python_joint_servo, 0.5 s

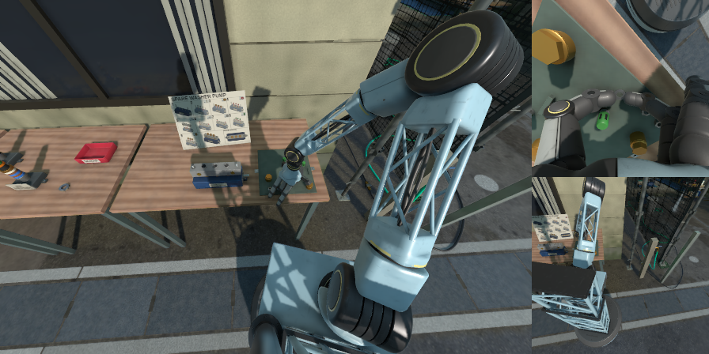R joints 9 40 40 127 -51 31 -76, 519 214 829, -1 0 -100, -84 55 1, 11, tips 0 -19 157, 30 111 168, 0 15 160, -30 111 168. Torso joints 486. Base. Camera 10 220 1626, 56 13 -82, 23 -97 0
arm.servo_j([0.148, 0.697, 0.690, 2.213, -0.891, 0.542, -1.328])
arm.gripper.move(0.011)
arm.move_thumb(0.000, -0.019, 0.157)
arm.move_index(0.030, 0.111, 0.168)
arm.move_middle(0.000, 0.015, 0.160)
arm.move_ring(-0.030, 0.111, 0.168)
torso.move(0.486)
base.move(0.000, 0.000, 0.000)

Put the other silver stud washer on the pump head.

arm.servo_j([0.160, 0.670, 0.747, 2.196, -0.839, 0.602, -1.372])
arm.gripper.move(0.000)
arm.move_thumb(0.000, -0.016, 0.156)
arm.move_index(0.030, 0.104, 0.172)
arm.move_middle(0.000, 0.011, 0.158)
arm.move_ring(-0.030, 0.104, 0.172)
